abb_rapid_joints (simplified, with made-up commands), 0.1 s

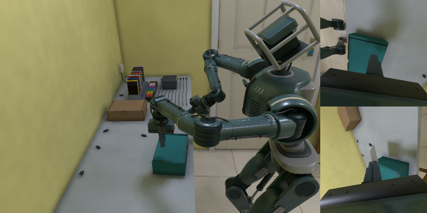R joints 98 46 -118 142 21 -87 21, 430 -163 150, 81 -3 -58, -58 4 -81, 0. L joints 97 23 -98 81 98 -85 -37, 522 91 152, 0 -1 -100, 100 -7 0, 0. Torso joints 373. Base. Camera 386 1061 874, 12 -87 -48, -99 -10 -7
T_ROB_R: MoveAbsJ [97.6,46.4,-118.2,142.2,21.3,-86.6,20.7], v10, fine, tool0;
T_ROB_R: g_MoveTo 0.2;
T_ROB_L: MoveAbsJ [97.0,23.0,-98.4,80.5,97.5,-85.1,-37.2], v10, fine, tool0;
T_ROB_L: g_MoveTo 0.0;
Set_torso [372.8];
Set_base [0.0,0.0,0.0];

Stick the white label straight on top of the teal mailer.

T_ROB_R: MoveAbsJ [92.0,30.4,-117.9,137.0,14.5,-99.0,28.3], v800, fine, tool0;
T_ROB_R: g_MoveTo 2.4;
T_ROB_L: MoveAbsJ [97.0,23.1,-98.4,80.6,97.5,-85.1,-37.2], v10, fine, tool0;
T_ROB_L: g_MoveTo 1.0;
Set_base [0.0,-0.1,0.0];
